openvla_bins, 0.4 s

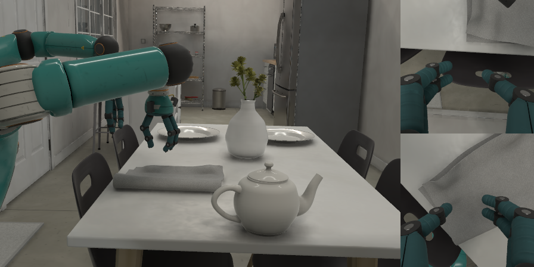R -119 31 1325, 0 97 24, 85 13 -52, 45, tips 0 -32 146, 12 30 146, -12 31 147. L -262 -24 1383, 5 97 25, -5 26 -97, 45, tips 0 31 146, 12 -31 147, -12 -31 147. Camera 1140, 2 -98 -19

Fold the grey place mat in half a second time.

89 154 122 122 46 111 92 128 128 128 128 128 128 128 128 128 77 120 133 134 129 122 91 128 128 128 128 128 128 128 128 128
